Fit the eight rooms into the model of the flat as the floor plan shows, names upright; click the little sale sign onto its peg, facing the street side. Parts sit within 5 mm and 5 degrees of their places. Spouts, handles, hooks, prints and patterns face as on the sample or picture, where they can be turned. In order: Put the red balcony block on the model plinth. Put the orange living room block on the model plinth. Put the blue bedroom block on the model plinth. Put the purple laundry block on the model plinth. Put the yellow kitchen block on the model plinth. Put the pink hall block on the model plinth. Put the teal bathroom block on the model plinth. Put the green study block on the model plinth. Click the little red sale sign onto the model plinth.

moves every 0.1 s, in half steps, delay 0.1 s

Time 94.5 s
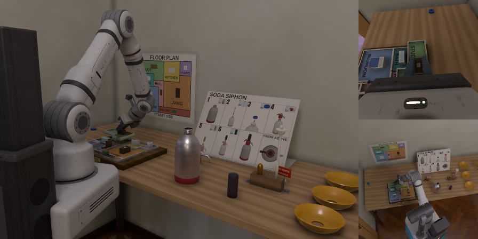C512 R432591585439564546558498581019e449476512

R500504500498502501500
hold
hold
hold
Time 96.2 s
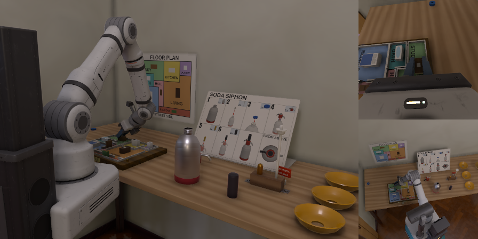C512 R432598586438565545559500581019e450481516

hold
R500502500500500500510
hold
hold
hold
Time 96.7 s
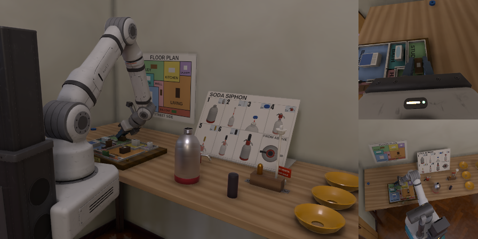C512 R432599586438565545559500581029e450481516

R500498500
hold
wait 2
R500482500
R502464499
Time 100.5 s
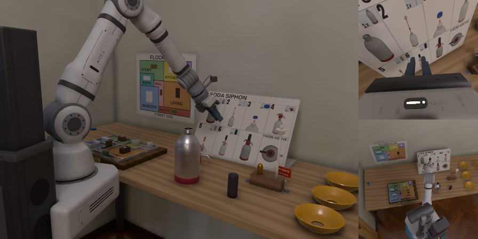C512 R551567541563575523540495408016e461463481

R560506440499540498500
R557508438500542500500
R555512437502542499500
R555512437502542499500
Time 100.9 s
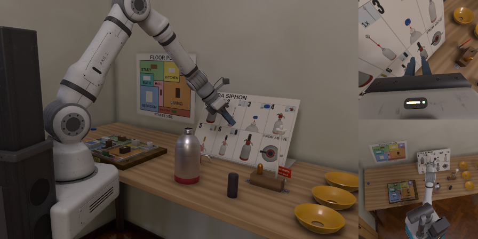C512 R562568529567574505512496401016e467466482

R553516433501540497500
R552518434501542497500
R548522431499542498500
R548522431499542498500
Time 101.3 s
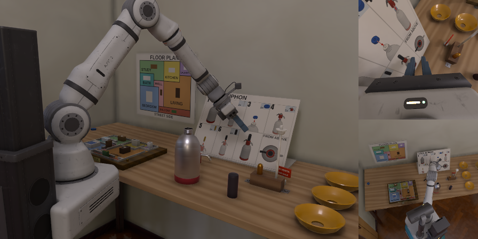C512 R572571517567574489487497401016e472469483

R548524429501540497500
R545524428501540497500
R543524426501542496500
R541526427501542496500
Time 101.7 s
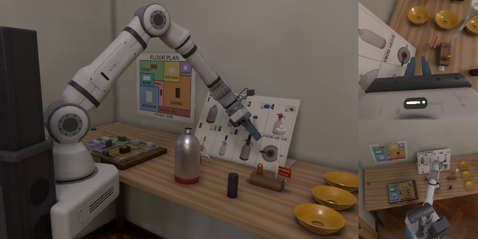C512 R582577501561573468456498410016e483477483

R541528427501540496500
R539528428501540496500
R534528432498538494500
R527528442499532496500
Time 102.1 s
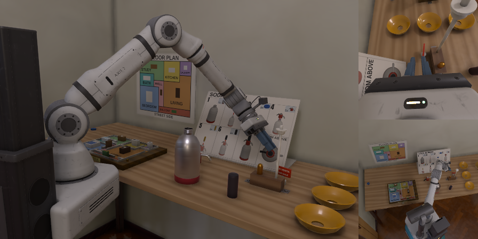C512 R590582486552571453433500426016e492486482

R519528462499520498500
R508526480500510500500
R502520493
R499510498498500501500
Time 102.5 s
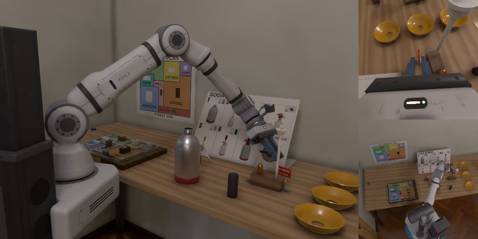C512 R592588481548571448426500433016e497491482

R500504500
hold
hold
hold
R504510494
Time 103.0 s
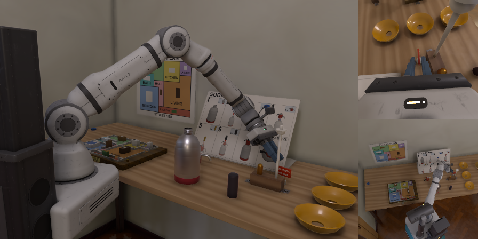C512 R592588481548570447426499432016e497491482

R510522486500502500500
R516536480
R518538479
R516536480
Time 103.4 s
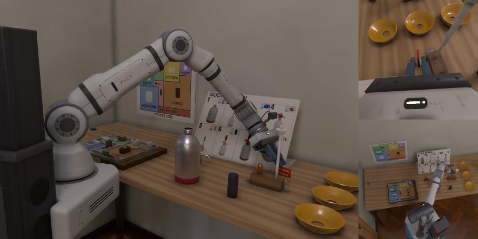C512 R595593478547570447426499433016e500494481

R514528485
R509518489
R504510494
hold
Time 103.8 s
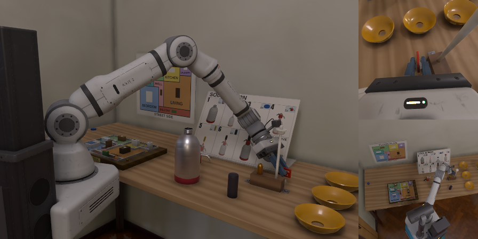C512 R597598475547570447426499433016e503498480

hold
R500498500500500500484
hold
hold
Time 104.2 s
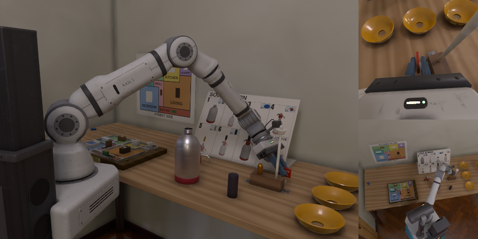C512 R597598475547570447426499433010e503499480

R500500500
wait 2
R500482500
R500466500
R500454500
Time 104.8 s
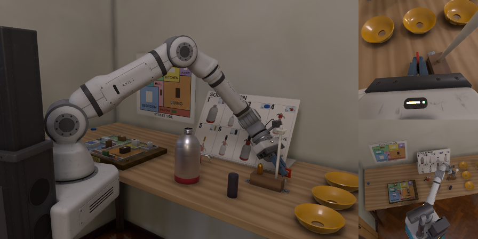C512 R597598475547570447426499433005e503498480

R500460500
R500474500
R500488500
hold
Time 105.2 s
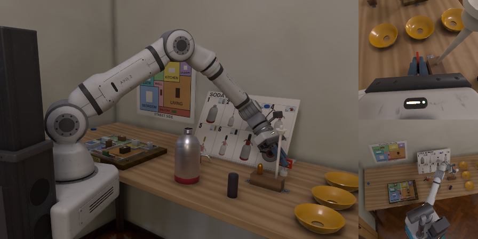C512 R597590475547570447426500433005e500494479

hold
R495490510
R487480525
R472466549500498500500
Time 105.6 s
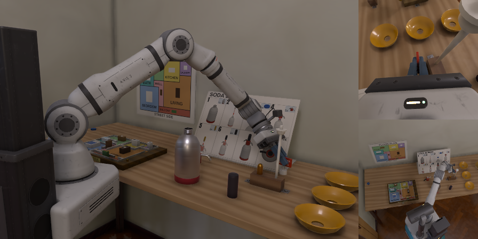C512 R596588477547570447426500433005e499493480

R459458571
R448448585500498500500
R442446591500498500500
R439444588501496502500
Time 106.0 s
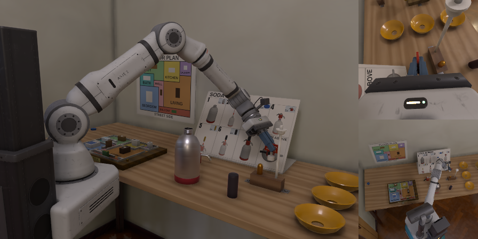C512 R587579493548570448427500432005e491487486

R436446587501496502500
R432448586500496500500
R427454584500496500500
R420462582500496500500
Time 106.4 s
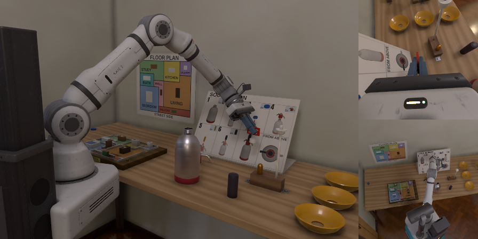C512 R573568511550570449429500430005e481480492

R412472578501496502500
R407488574500496500500
R400500567500496500500
R395512557500496500500
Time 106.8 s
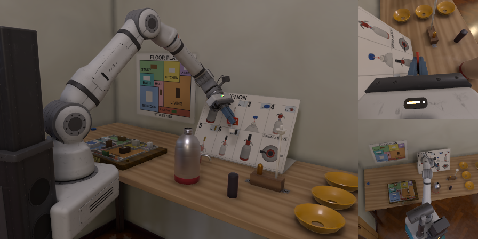C512 R557565524551570451431500428005e472477496

R392518549501496502500
R388522538501496502500
R385522528501496502500
R382522514500494500500
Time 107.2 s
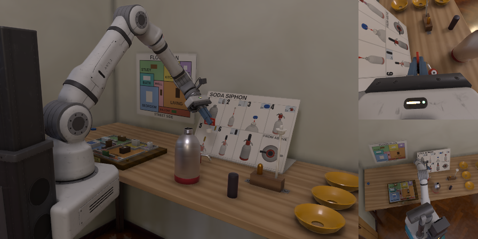C512 R535569533553570452433500426005e462473500

R381524504
R382524495501496502500
R384522487501496502500
R384520476501496502500
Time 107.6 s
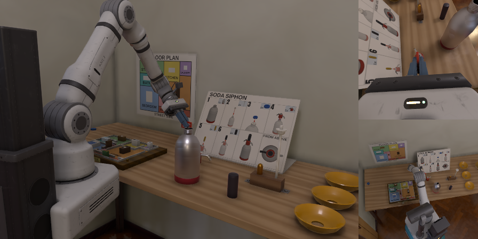C512 R512573534554571455436500423005e451469501

R385520467500496500500
R387520460
R390520455498496501500
R392518450
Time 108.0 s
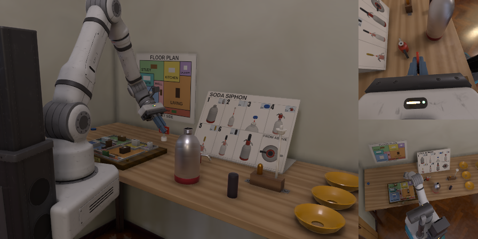C512 R489577527556570456438500421005e440464499

R393518445501498502500
R396522442501498502500
R404526442
R421532448499498503500
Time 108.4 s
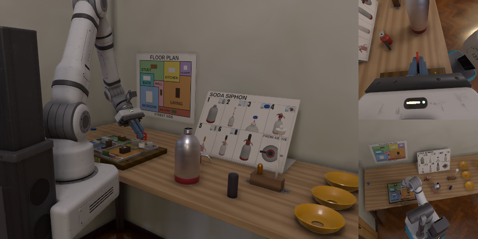C512 R468582516557570458441500420005e430461495

R442534460
R467532477
R487528492500500500500
R498518501
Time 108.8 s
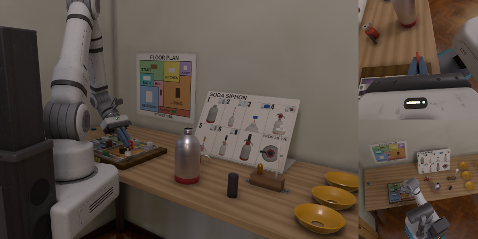C512 R457589509557571458441500419005e423462498

R501510502
hold
hold
hold
R500504500
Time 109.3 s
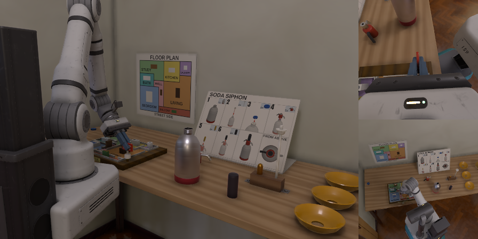C512 R457590510557571458441500419005e423463499

R499506498
R499506498
hold
hold
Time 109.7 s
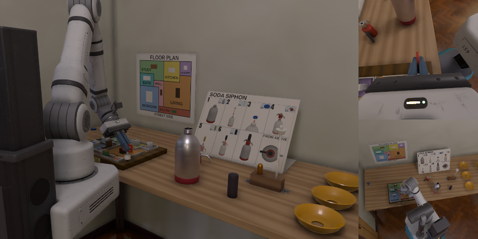C512 R457591509557571458441500419005e423463500

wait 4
R499504498
R499506498
R500508500
R502508499
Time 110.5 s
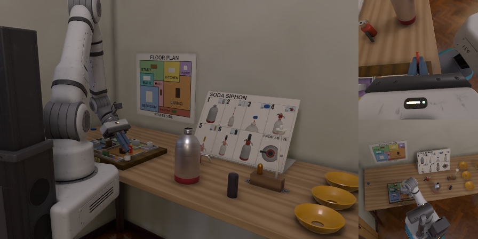C512 R457592509557571458441500419005e423464501

R502506499
hold
hold
R502508499
R504516499
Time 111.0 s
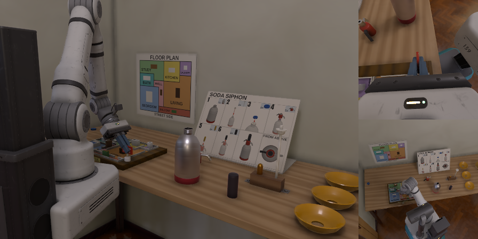C512 R457593509557571458441500419005e423464502

R503518497
R505522496
R507524496
R507526496
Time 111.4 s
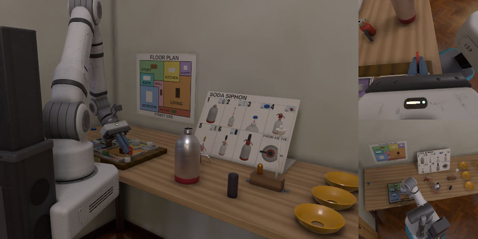C512 R457593509558570458441500419005e423465503

hold
hold
R503514497
R502502499
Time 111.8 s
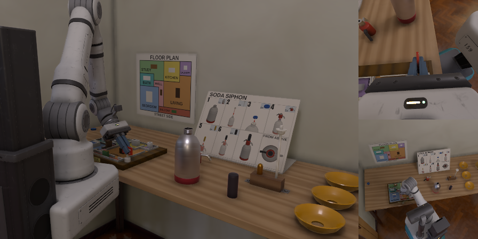C512 R457593509557570458441500419005e423465503

R500498500
R500496500
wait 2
R500496500500500500510
hold
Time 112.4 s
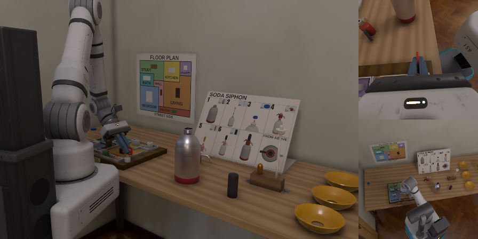C512 R457594509557570458441500419005e423465502

hold
hold
hold
hold
hold
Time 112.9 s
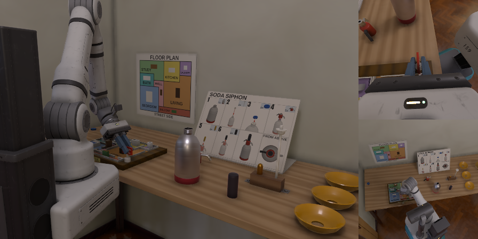C512 R457593509557571458441500419015e423465502

hold
R500486500
R500466500
R493438498
R484418495500500500540
R463408491500500500540
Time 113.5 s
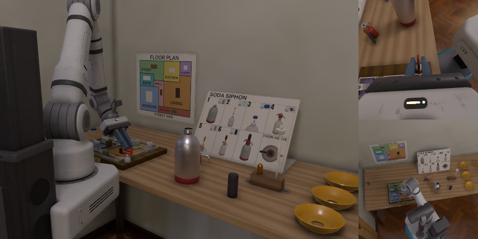C512 R457587509557571458441500419015e423461496

R449410488500500500540
R450426489500500500540
R459442491498500501537
R473462494498500501500
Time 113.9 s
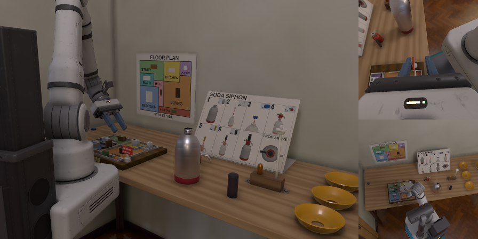C512 R448569507557571459442500419042e420453477

R484478497
R493490498
hold
hold
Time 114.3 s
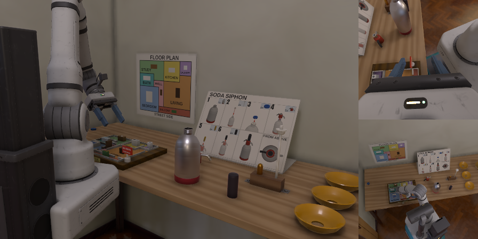C512 R445564507557571459442500419070e419452472

hold
hold
hold
hold
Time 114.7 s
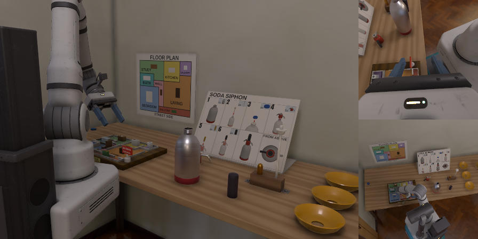C512 R444564507557571458442499419070e419452472

hold
hold
hold
hold
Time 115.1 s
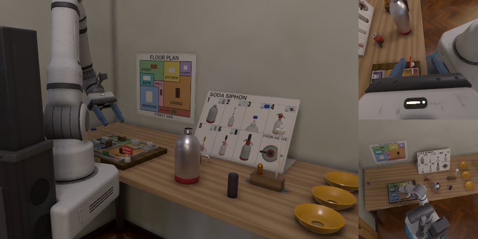C512 R445564507557571458441499419070e419452472

done
